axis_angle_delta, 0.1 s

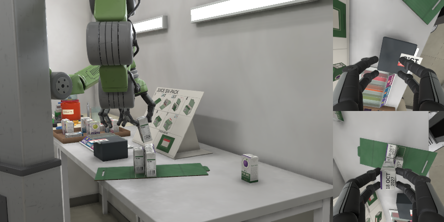R 365 -46 188, 18 -14 -97, -78 59 -23, 28, tips 19 -23 147, 18 22 146, -18 24 146, -18 -25 146. L 489 201 138, 0 0 -100, -97 25 0, 45, tips 18 31 147, 18 -31 147, -18 -31 147, -18 30 146. Base. Camera -651 -881 387, 81 58 -13, 58 -82 -2

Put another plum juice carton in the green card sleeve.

right position: -5.4 -0.1 -0.2; rotation: 0.06 -0.27 -0.96 8.7; gripper: 1.4; thumb: 0.0 0.6 -0.2; index: 0.0 -0.8 -0.2; middle: 0.0 -0.7 -0.2; ring: 0.0 0.5 -0.2
left position: 0.0 0.0 0.0; gripper: 4.5; thumb: 0.0 0.0 0.0; index: 0.0 0.0 0.0; middle: 0.0 0.0 0.0; ring: 0.0 0.0 0.1
base: 0.0 0.0 0.0
